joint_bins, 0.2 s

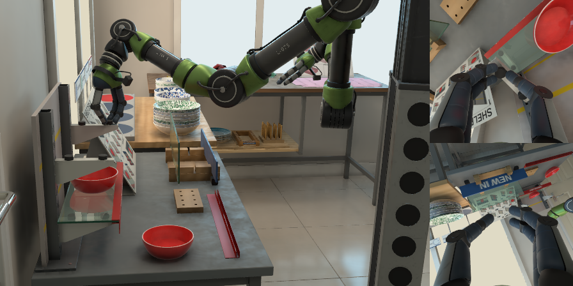R joints 87 -6 139 55 -107 -147, 275 -431 264, 64 55 -53, -46 83 31, 25, tips 0 -22 145, 12 21 146, -12 20 146. L joints -13 45 71 -40 -101 -116, 714 147 226, 0 0 -100, 43 90 0, 13, tips 0 16 145, 12 -15 147, -12 -14 146. Torso joints 636. Base. Camera 130 1567 591, 19 -94 -28, -98 -20 2

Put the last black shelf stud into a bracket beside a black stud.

128 128 128 128 128 128 51 128 128 128 128 128 128 128 128 128 128 128 128 128 128 128 34 128 128 128 128 128 128 128 128 128 128 128 128 128
